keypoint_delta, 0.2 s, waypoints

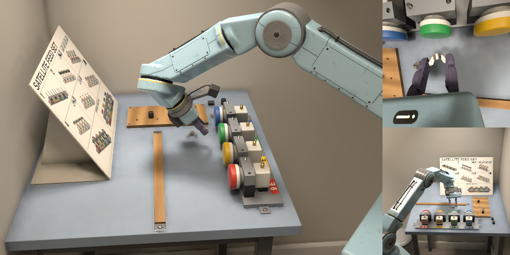R 27 616 1073, 58 80 16, 22 4 -98, 30. Base. Camera 692, 0 49 87, 100 1 0

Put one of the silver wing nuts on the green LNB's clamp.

R537452504460522496450529514 B500500500
